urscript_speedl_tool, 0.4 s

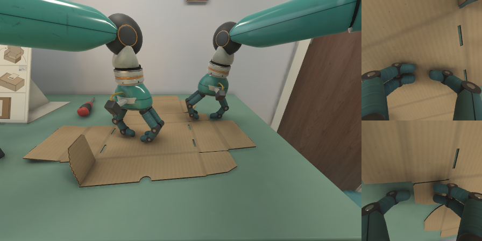R 77 217 433, -16 98 12, -98 -15 -12, 40, tips 0 -29 129, 12 28 131, -12 28 131. L -110 220 317, 0 100 0, -96 0 29, 24, tips 0 22 128, 12 -19 129, -12 -19 129. Base. Head -7 28. Camera 221, 0 47 88, 100 0 0

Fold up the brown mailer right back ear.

speedl(in_tool([0.000, 0.005, 0.002, 0.00, 0.00, 0.00]), a=5) # right
rq_move(173) # right
set_thumb([0.000, 0.000, 0.000]) # right
set_index([0.000, 0.000, 0.000]) # right
set_middle([0.000, 0.000, 0.000]) # right
speedl(in_tool([0.000, 0.000, 0.000, 0.00, 0.00, 0.00]), a=5) # left
rq_move(223) # left
set_thumb([0.000, -0.014, -0.007]) # left
set_index([0.000, 0.013, -0.006]) # left
set_middle([0.000, 0.013, -0.006]) # left
set_base([0.000, 0.000, 0.000])
set_head([0.00, 0.00])
